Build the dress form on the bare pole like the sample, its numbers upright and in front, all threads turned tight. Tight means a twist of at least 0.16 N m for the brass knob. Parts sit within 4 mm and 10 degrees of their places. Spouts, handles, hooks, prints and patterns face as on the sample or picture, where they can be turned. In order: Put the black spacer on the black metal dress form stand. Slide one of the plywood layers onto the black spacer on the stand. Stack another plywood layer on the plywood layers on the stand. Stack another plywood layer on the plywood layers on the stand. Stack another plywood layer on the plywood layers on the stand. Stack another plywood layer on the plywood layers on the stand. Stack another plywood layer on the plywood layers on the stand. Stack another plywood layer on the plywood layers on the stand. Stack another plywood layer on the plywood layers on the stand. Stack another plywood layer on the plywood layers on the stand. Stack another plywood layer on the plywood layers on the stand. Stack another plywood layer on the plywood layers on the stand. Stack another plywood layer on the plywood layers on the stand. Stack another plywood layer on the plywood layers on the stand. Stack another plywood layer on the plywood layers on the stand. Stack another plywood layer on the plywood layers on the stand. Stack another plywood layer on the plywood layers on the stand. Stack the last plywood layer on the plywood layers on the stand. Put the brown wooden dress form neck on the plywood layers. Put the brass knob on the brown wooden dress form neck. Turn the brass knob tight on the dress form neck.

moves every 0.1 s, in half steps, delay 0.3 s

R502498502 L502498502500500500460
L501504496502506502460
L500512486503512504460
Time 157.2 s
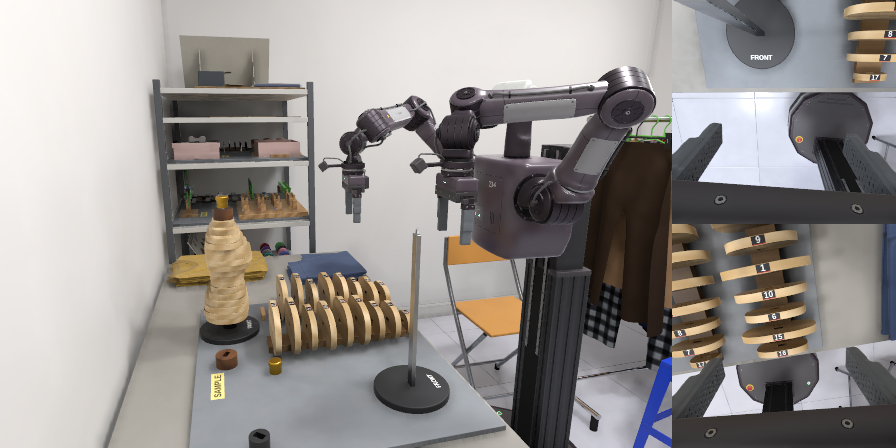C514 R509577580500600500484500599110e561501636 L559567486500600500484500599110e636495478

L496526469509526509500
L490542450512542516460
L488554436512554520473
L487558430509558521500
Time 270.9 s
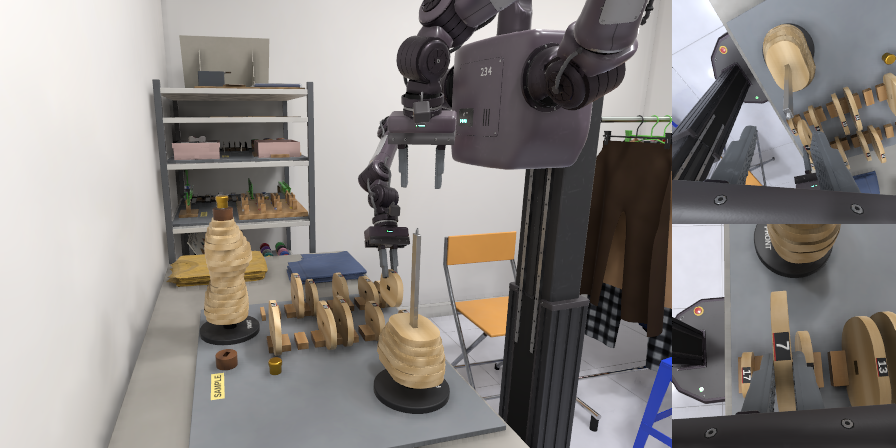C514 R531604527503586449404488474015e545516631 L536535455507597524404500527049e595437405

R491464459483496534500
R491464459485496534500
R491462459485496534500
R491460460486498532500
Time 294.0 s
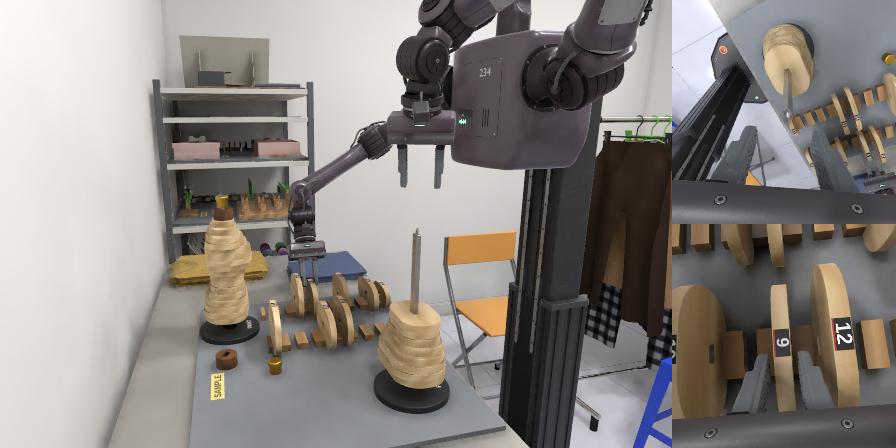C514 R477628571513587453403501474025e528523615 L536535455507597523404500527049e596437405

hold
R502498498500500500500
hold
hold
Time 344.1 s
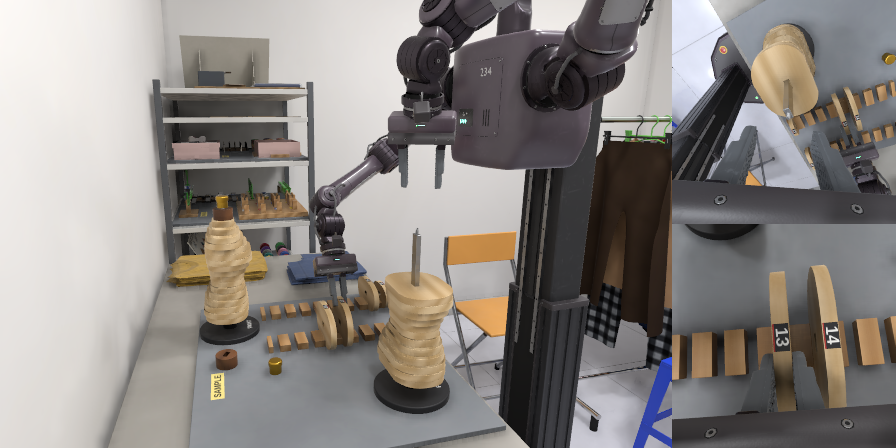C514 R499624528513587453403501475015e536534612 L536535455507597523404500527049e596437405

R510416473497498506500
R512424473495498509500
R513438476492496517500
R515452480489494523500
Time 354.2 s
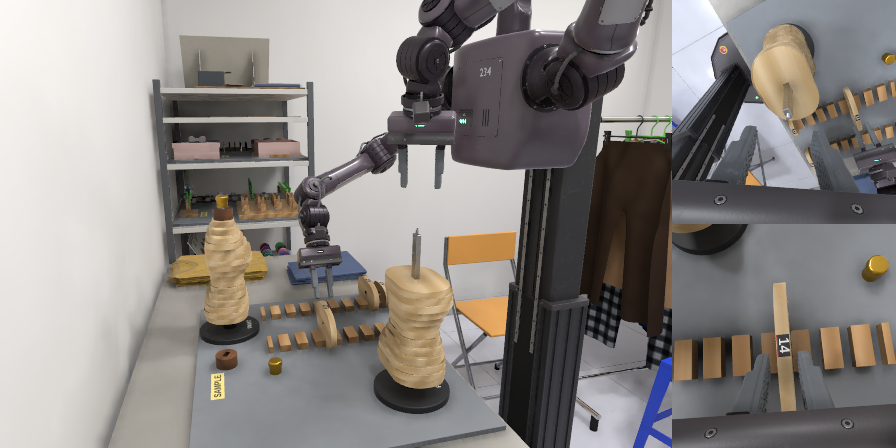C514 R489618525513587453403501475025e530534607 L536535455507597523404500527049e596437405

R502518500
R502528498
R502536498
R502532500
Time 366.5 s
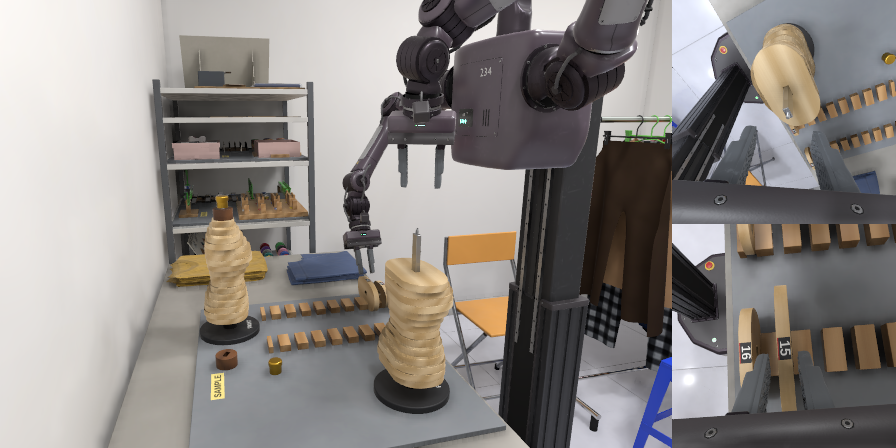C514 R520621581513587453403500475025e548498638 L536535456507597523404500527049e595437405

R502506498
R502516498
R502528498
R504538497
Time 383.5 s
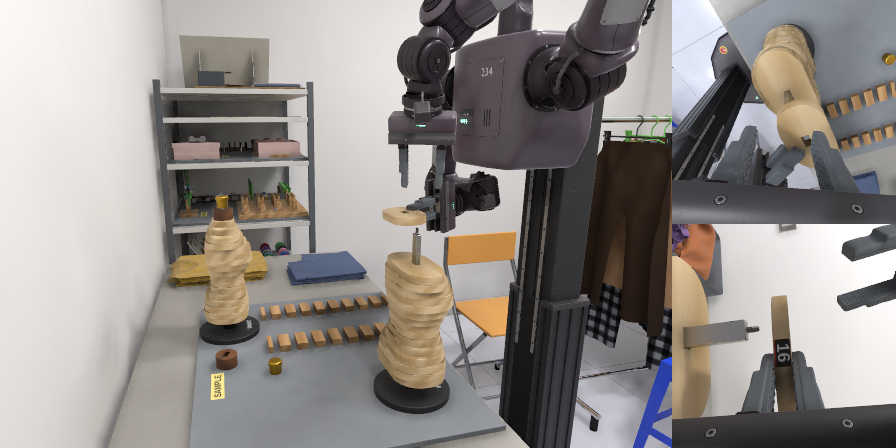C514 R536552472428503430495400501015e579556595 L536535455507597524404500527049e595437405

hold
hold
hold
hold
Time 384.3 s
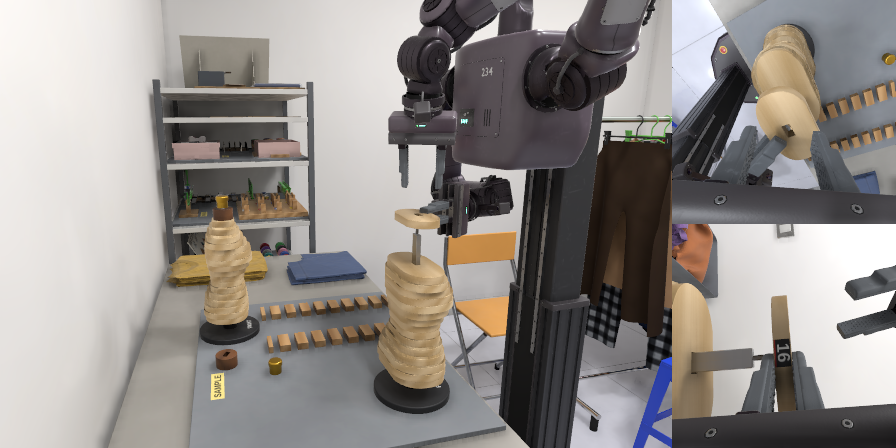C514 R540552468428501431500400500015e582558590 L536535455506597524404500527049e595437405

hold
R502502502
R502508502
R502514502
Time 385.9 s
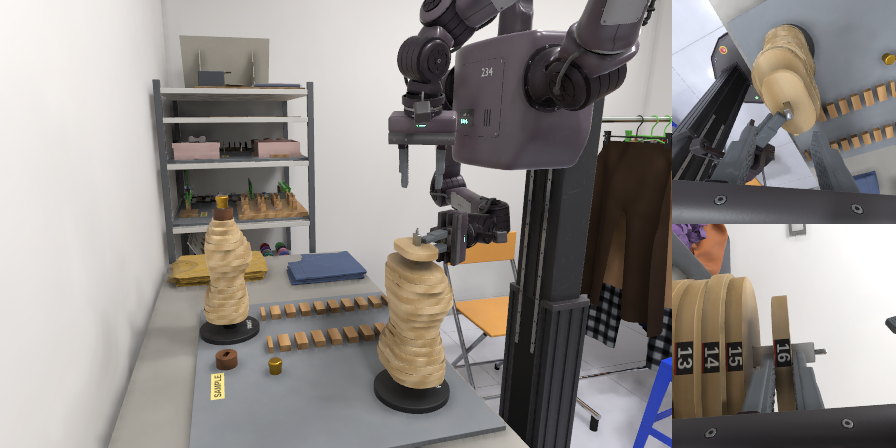C514 R540568469428500431500400500015e581558590 L536535455506597524404500527049e595437405

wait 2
R516504514500498500500
R531508528500496500500
R539510541500494498500
R540510552501494494500
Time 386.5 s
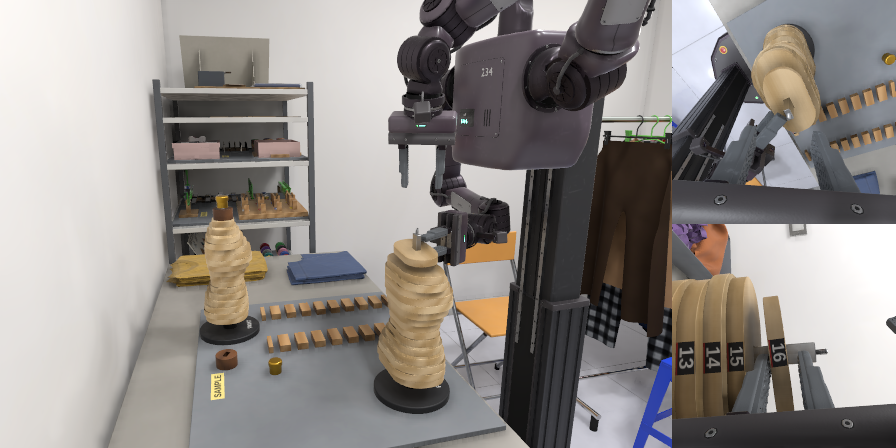C514 R540568469428501431500400500025e581558590 L536535455507597524404500527049e595437405

R527520554502496484500
R511532554505498474500
R503542553508500469500
R499546552508500467500
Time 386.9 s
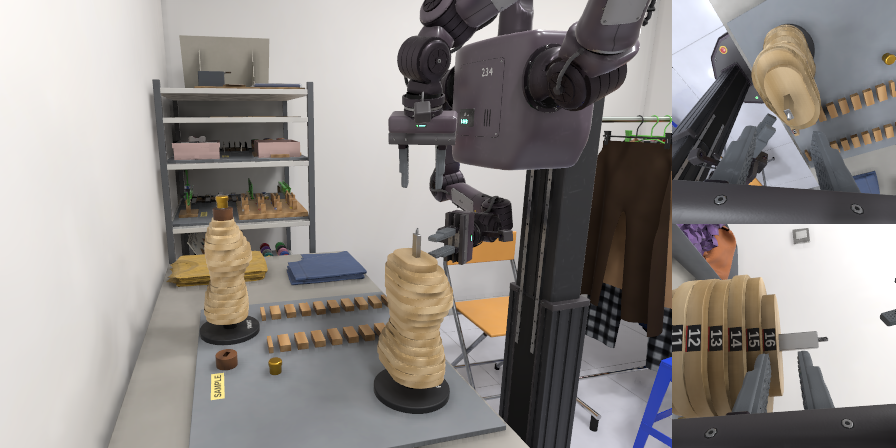C514 R547570477431503428497400499025e582554599 L536535455506597524404500527049e595437405

R497548554511502465500
R495548556511502465500
R497550556509500465500e468468544
R495552556509500465500e462466541
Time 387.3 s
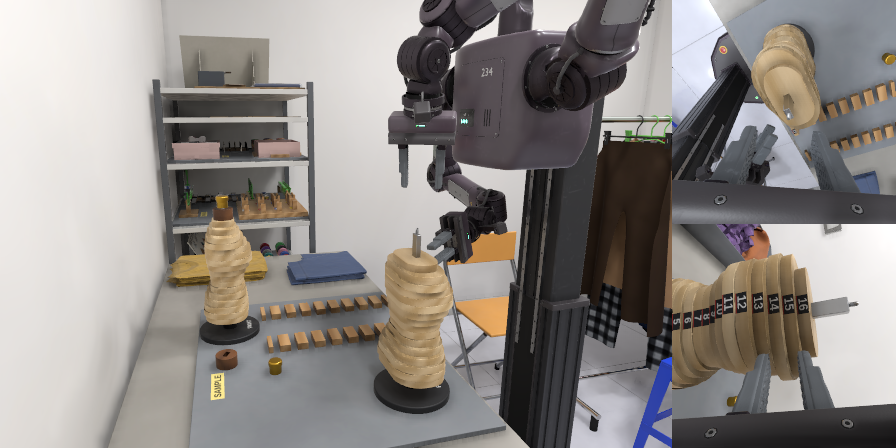C514 R549579488434522428475403494025e582548610 L536535455507597524404500527049e595437405

R493554556511500465500e462462539
R490554557510500467500
R490554557510500467500
R491554555511500465500
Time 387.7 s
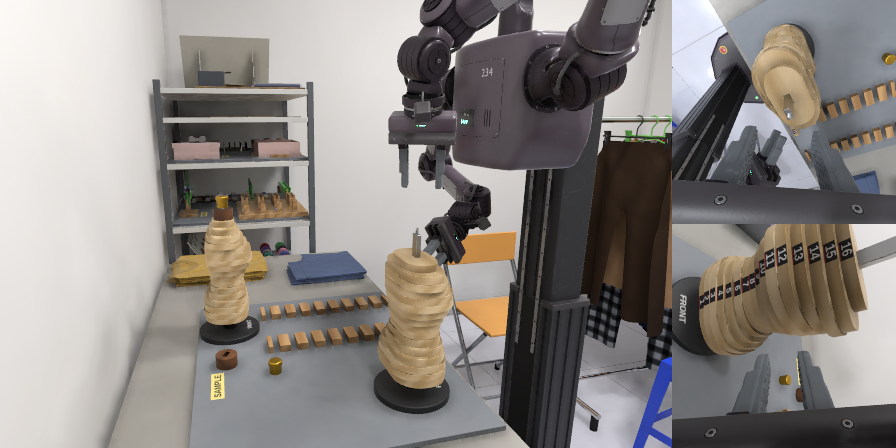C514 R547590500443544431450415487025e576541620 L536535455507597524404500527049e595437405

R493552554511500465500
R493548552511500465500
R494546548511502465500
R496544546511502465500
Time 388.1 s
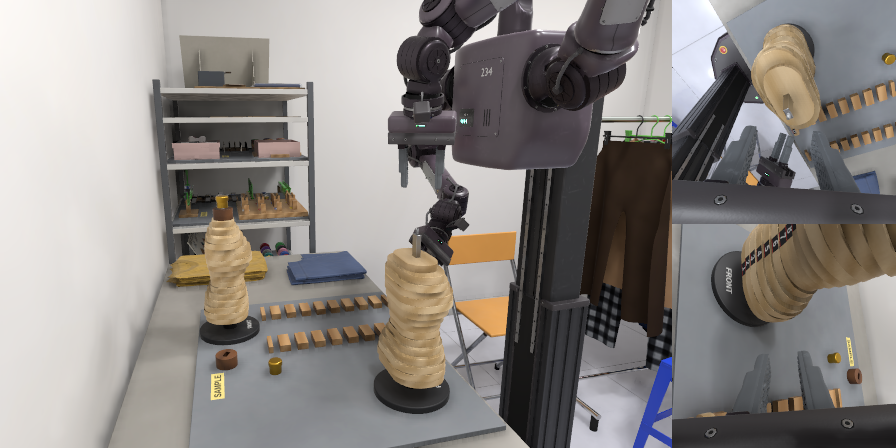C514 R545602513457563435429432481025e567531628 L536535455507597524404500527049e595437405

R498542544511500465500
R501538540511500465500
R501534538511500465500
R501532536511500465500
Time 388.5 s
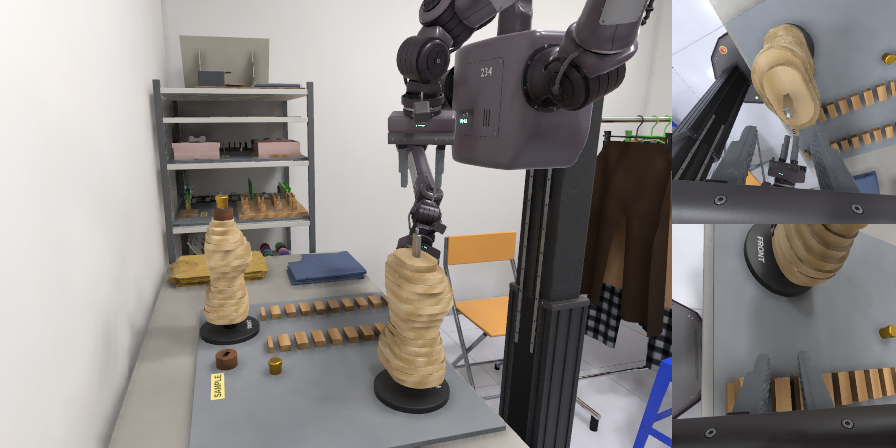C514 R543613523475577441414455477025e559523632 L536535455507597523404500527049e595437405

R502530533511500465500
R502526531510500469500
R503516523507500477500
R504510513506500487500
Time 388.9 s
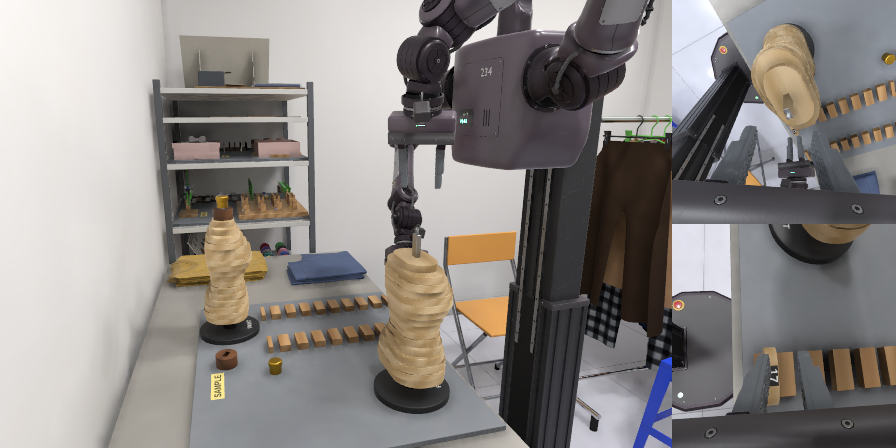C514 R543621532497585448405481475025e553520632 L536535455507597523404500527049e595437405

R505504507503500494500
R504500503500500498500
hold
hold
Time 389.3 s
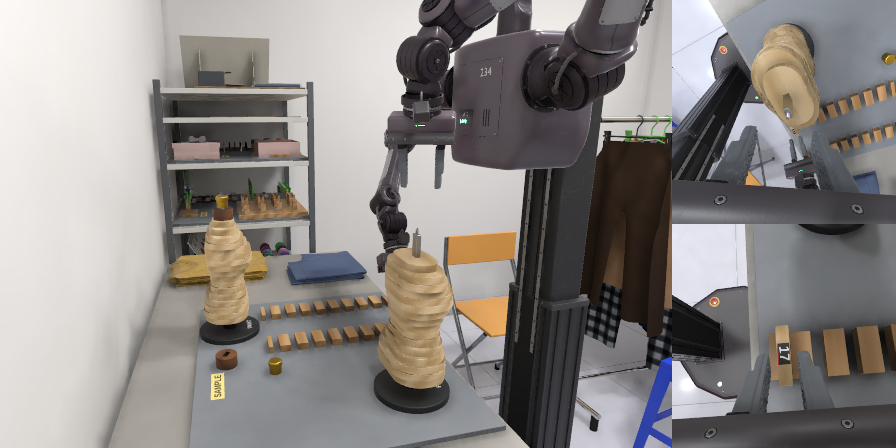C514 R543625537512587453403499475025e550521630 L536535455507597523404500527049e595437405

hold
hold
R500500498
R501500496
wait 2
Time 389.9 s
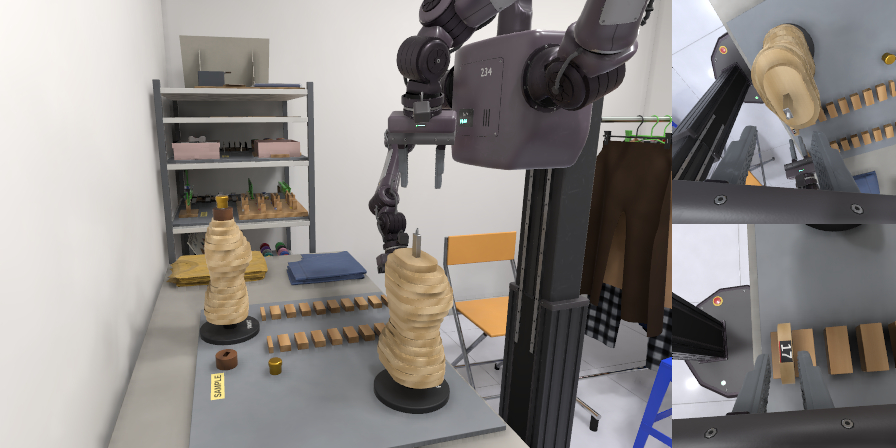C514 R543626538513587453403501475025e550521630 L536535455507597523404500527049e595437405

hold
R502506500
R502516498
R502530498
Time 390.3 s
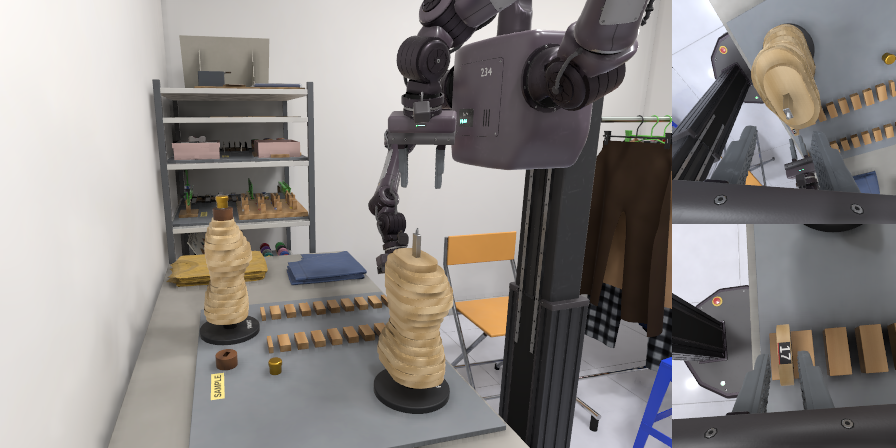C514 R543626537513587453403500475025e550522630 L536535455507597523404500527049e595437405

R502538498
R504534499
R502522500
hold
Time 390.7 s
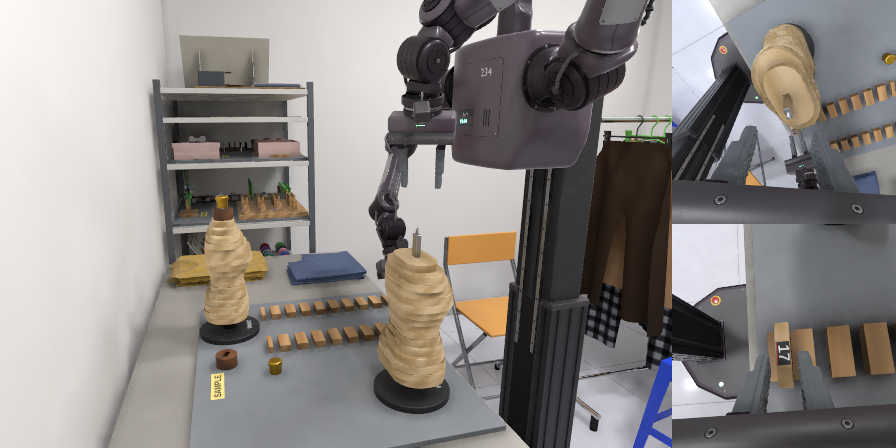C514 R542631537513587453403500475025e551524629 L536535455507597523404500527049e595437405

hold
R502500500500500500476
hold
hold
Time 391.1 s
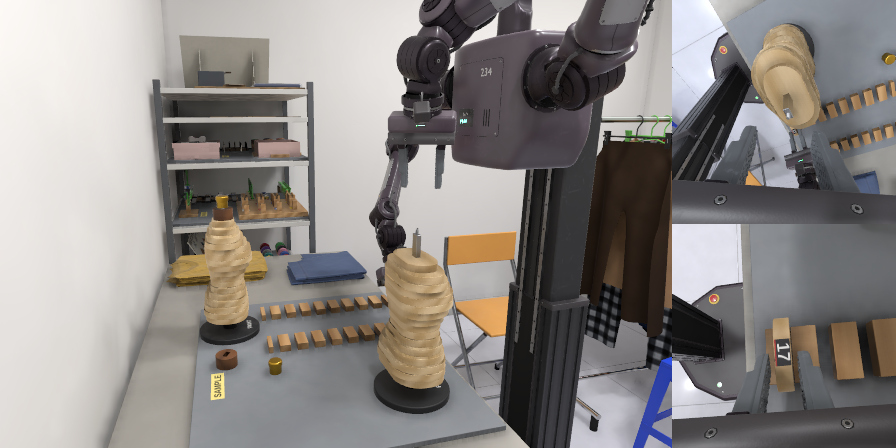C514 R543635537513587453403501475025e551528627 L536535455507597523404500527049e595437405

hold
hold
hold
hold
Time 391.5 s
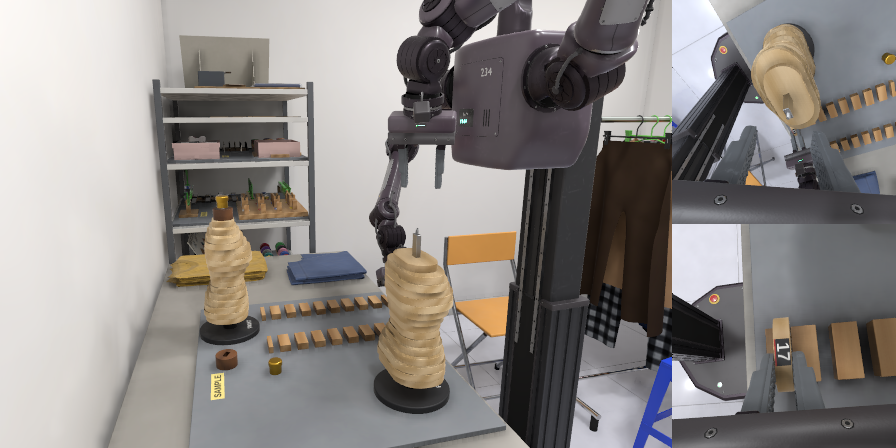C514 R543635537513587453403501475015e551528627 L536535455507597523404500527049e595437405

hold
R502484500
R502464498
R503438494
R502420488500500502500
R496416481499500506500
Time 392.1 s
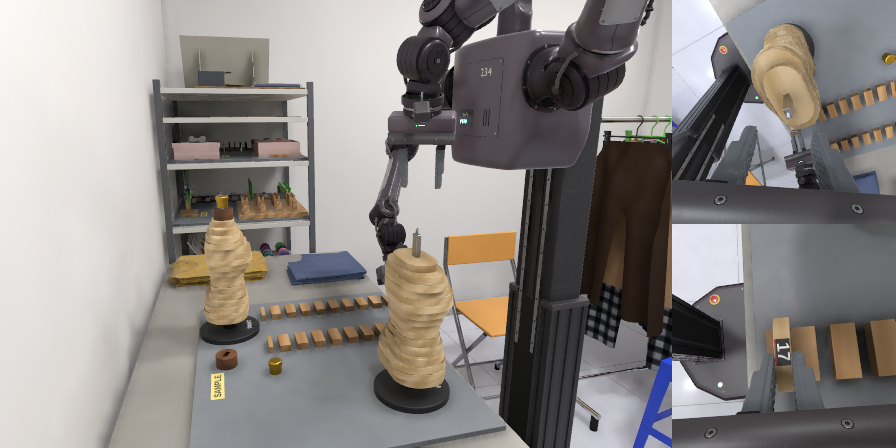C514 R543633537513587453403501475014e551527627 L536535455507597523404500527049e595437405

R489422474496500512500
R476434467495500520500
R465448461493500525500
R457458458492500531500
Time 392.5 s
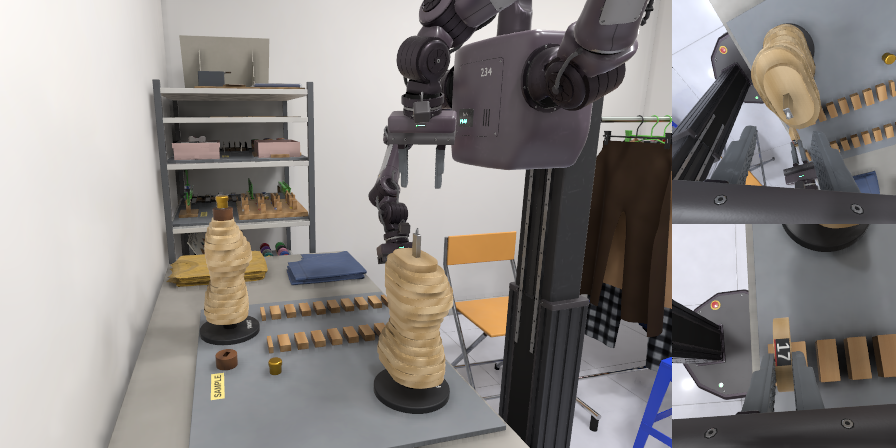C514 R542616534510587452403497475014e550519631 L536535455507597523404500527049e595437405

R453464455491498535500
R452466453489498535500
R452466453489500535500
R454464453491500535500
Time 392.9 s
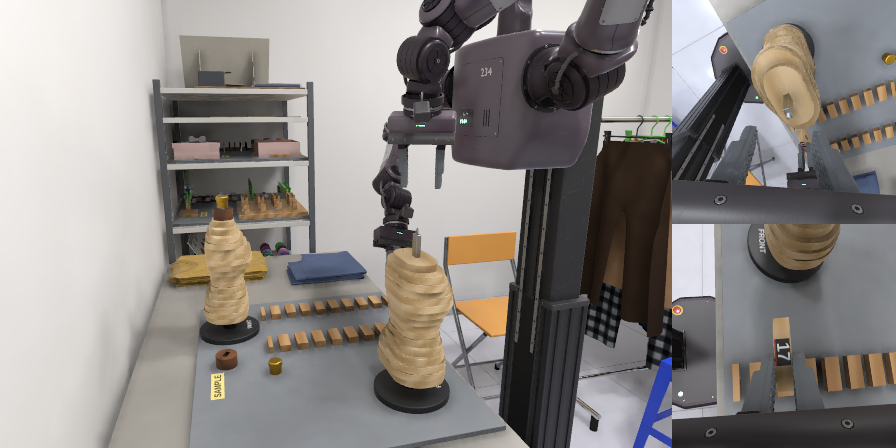C514 R533605525492585448406476475014e549517632 L536535455507597523404500527049e595437405

R458460454491500535500e502528484
R462454453489500535500e504528484
R470448452487500537500e509534481
R481440449487500535500e513540478
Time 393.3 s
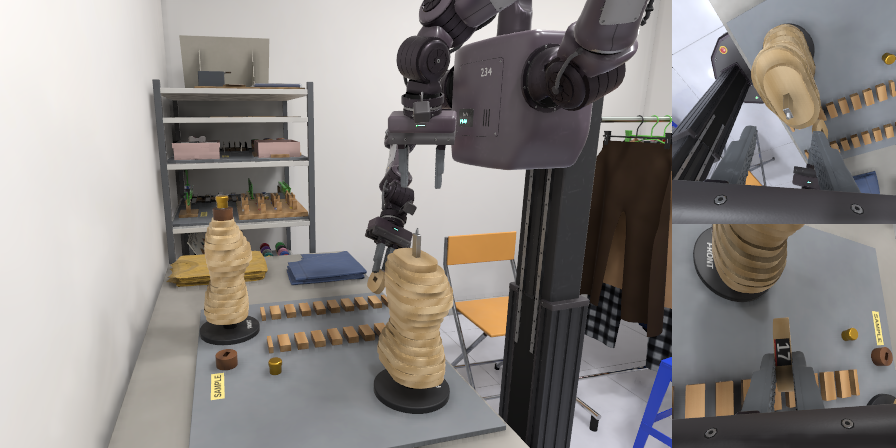C514 R522597514471576442416450477014e550522630 L536535455507597523404500527049e595437405

R487430450485500534500
R495422449485500534500
R503416446485502534500
R511412445483502534500
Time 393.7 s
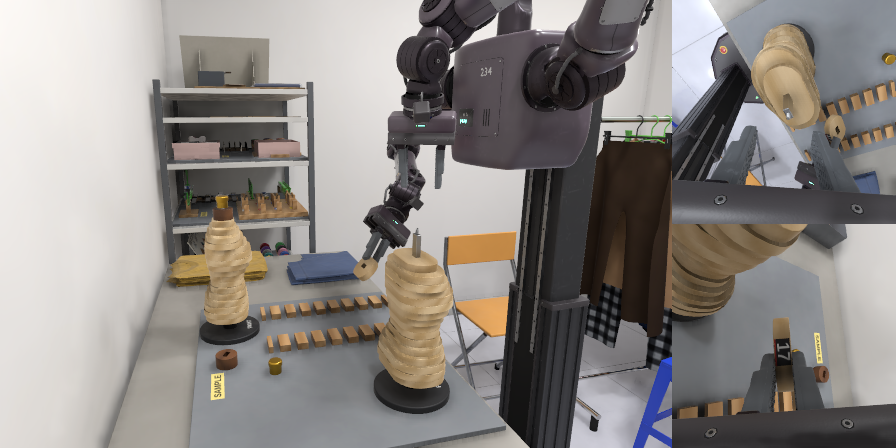C514 R516585503453561436432429482014e552529626 L536535455507597523404500527049e595437405

R519410446485500534500
R527420447487500535500
R537436446489502535500
R552452444491502535500
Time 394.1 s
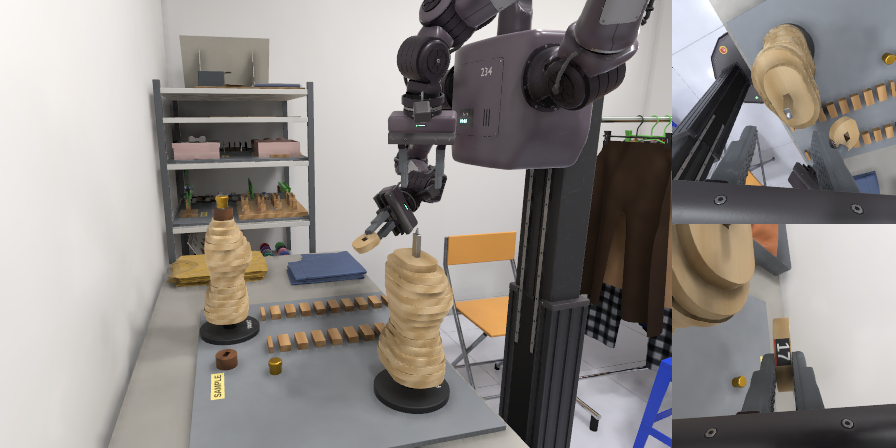C514 R517566491440539430453412492014e557540618 L536535455507597524404500527049e595437405

R562466444493502535500
R570482447498504534500
R571494453500504532500
R557498465501502524500
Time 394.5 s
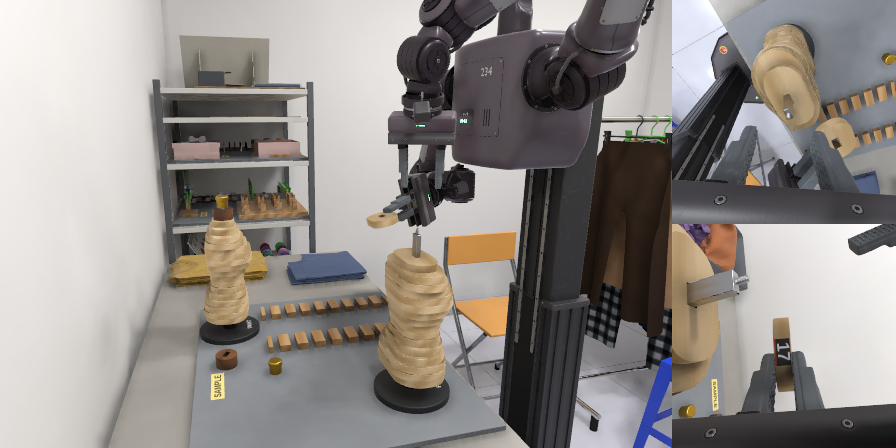C514 R526553479432517429477403499014e567552604 L536535455507597524404500527049e595437405

R537500481500500514500
R517500492
hold
hold
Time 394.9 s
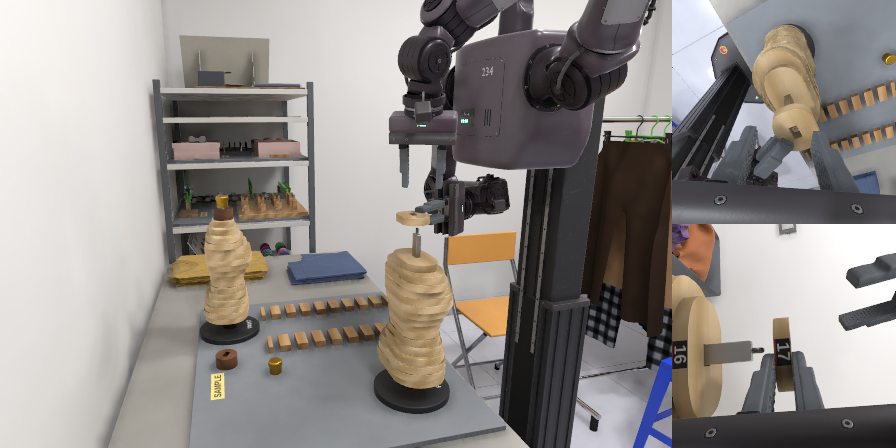C514 R539552469428502431498400499014e576558591 L536535455506597524404500527049e595437405

hold
hold
hold
R501498504
